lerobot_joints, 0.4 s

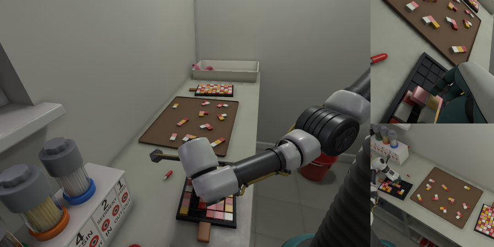R joints 48 -6 42 -38 -106 117, 551 -277 47, 1 -2 -100, -45 -89 2, 27, tips 15 18 124, 15 74 125, 6 45 62, -10 42 56, -22 41 51. Torso joints 364. Base. Camera 678 130 526, -20 -82 -53, -96 28 -7
{"j1.pos": 47.6, "j2.pos": -6.1, "j3.pos": 41.8, "j4.pos": -38.0, "j5.pos": -106.0, "j6.pos": 117.2, "grip.pos": 28, "thumb_x.pos": 14.7, "thumb_y.pos": 17.5, "thumb_z.pos": 124.1, "index_x.pos": 15.1, "index_y.pos": 74.1, "index_z.pos": 125.3, "middle_x.pos": 6.5, "middle_y.pos": 45.3, "middle_z.pos": 62.2, "ring_x.pos": -10.2, "ring_y.pos": 42.4, "ring_z.pos": 56.0, "little_x.pos": -21.8, "little_y.pos": 41.5, "little_z.pos": 50.8, "t1.pos": 364.3, "forward.pos": 0.0, "left.pos": 0.0, "turn_left.pos": 0.0}

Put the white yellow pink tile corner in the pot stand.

{"j1.pos": 47.5, "j2.pos": -5.2, "j3.pos": 41.4, "j4.pos": -37.7, "j5.pos": -105.8, "j6.pos": 117.2, "grip.pos": 12, "thumb_x.pos": 16.1, "thumb_y.pos": 28.9, "thumb_z.pos": 122.6, "index_x.pos": 16.4, "index_y.pos": 62.3, "index_z.pos": 123.2, "middle_x.pos": 6.5, "middle_y.pos": 45.3, "middle_z.pos": 62.1, "ring_x.pos": -10.4, "ring_y.pos": 42.3, "ring_z.pos": 56.1, "little_x.pos": -21.2, "little_y.pos": 41.0, "little_z.pos": 51.2, "t1.pos": 364.3, "forward.pos": 0.0, "left.pos": 0.0, "turn_left.pos": 0.0}
